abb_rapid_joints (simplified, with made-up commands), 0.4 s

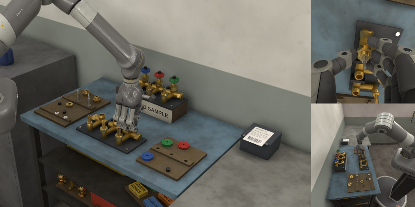R joints -51 55 -54 108 43 60 84, 577 87 70, 0 0 -100, -69 -72 0, 27, tips 0 -23 175, 30 16 176, 0 27 179, -30 15 176. Torso joints 810. Base. Camera 324 -1283 917, 22 85 -48, 97 -24 2
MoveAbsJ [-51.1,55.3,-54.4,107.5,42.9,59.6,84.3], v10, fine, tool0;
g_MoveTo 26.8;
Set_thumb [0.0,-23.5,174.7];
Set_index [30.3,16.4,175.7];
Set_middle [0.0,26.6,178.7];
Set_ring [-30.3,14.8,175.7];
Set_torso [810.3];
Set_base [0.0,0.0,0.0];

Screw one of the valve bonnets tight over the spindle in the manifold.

MoveAbsJ [-52.6,57.4,-57.2,107.4,44.9,62.6,96.3], v30, fine, tool0;
g_MoveTo 12.0;
Set_thumb [0.0,-12.6,170.6];
Set_index [30.3,16.2,175.8];
Set_middle [0.0,12.0,174.5];
Set_ring [-30.3,14.7,175.8];
Set_base [-0.1,0.0,0.0];
